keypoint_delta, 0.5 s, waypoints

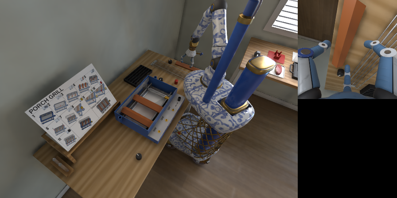R 395 951 1227, -1 100 3, -70 2 -72, 93, tips 0 -55 147, 47 28 146, -47 27 146. Base. Camera 1020, 2 77 63, 100 -3 0

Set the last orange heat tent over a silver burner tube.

R496509501485503510520499472t500499500i500500500m500500500 B500500500
